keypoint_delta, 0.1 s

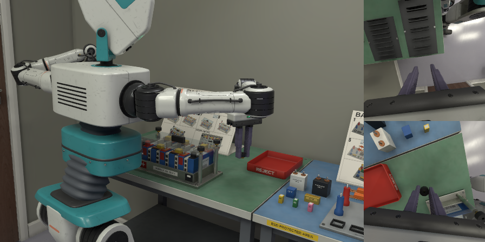R 242 463 1370, 1 100 0, -89 1 -46, 27. L -409 372 1731, 0 100 0, -57 0 -82, 38. Base. Camera 1399, 1 24 97, 100 -3 0

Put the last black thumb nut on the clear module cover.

R465465513474501486522500510 L500500500500500500500500500
